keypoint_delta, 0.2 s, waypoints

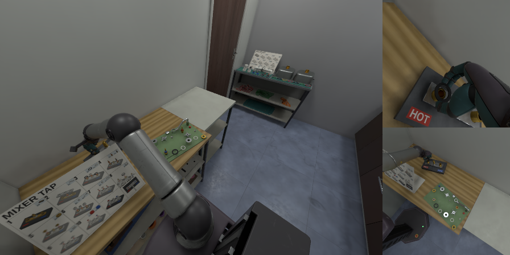R -596 667 495, -1 100 0, -92 -1 40, 38, tips 16 19 125, 24 73 125, 6 72 125, -10 42 56, -22 41 51. Base. Camera 756, 0 68 73, 100 0 0

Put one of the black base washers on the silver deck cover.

R499504500485501507512501496t500512498i499497500m500493498r500500500l501498502 B500500500
